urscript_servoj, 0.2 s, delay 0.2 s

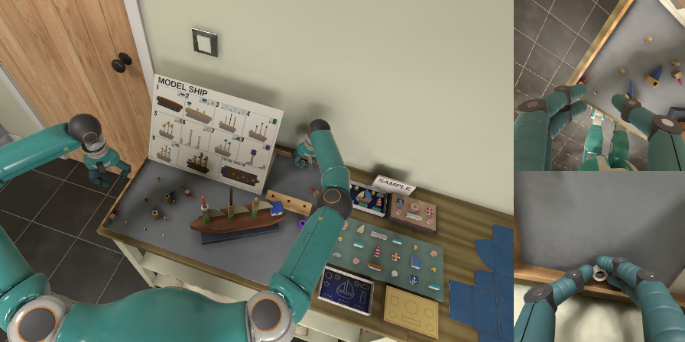R joints 112 64 -97 45 110 -72 -84, 685 -419 833, 13 0 -99, 3 100 1, 9, tips 0 -16 145, 12 5 145, -12 16 146. L joints 129 76 -83 103 -70 93 -21, 499 214 985, 0 0 -100, 24 -97 0, 29, tips 0 24 145, 12 -23 147, -12 -23 147. Torso joints 378. Base. Camera -24 -144 1839, 55 -8 -83, -2 -100 8
servoj([1.9573, 1.1094, -1.6966, 0.7921, 1.9261, -1.2591, -1.4692]) # right
rq_move(237) # right
set_thumb([0.000, -0.016, 0.145]) # right
set_index([0.012, 0.005, 0.145]) # right
set_middle([-0.012, 0.016, 0.146]) # right
servoj([2.2555, 1.3209, -1.4559, 1.8024, -1.2229, 1.6220, -0.3580]) # left
rq_move(195) # left
set_thumb([0.000, 0.024, 0.145]) # left
set_index([0.012, -0.023, 0.147]) # left
set_middle([-0.012, -0.023, 0.147]) # left
set_torso([0.378])
set_base([0.000, 0.000, 0.0000])

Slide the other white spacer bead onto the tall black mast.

servoj([2.0763, 1.1940, -1.6695, 0.9098, 1.8789, -1.3757, -1.3740]) # right
rq_move(255) # right
set_thumb([0.000, -0.012, 0.143]) # right
set_index([0.012, 0.006, 0.146]) # right
set_middle([-0.012, 0.011, 0.145]) # right
servoj([2.2555, 1.3213, -1.4558, 1.8034, -1.2228, 1.6218, -0.3574]) # left
set_base([0.000, 0.000, -0.0001])
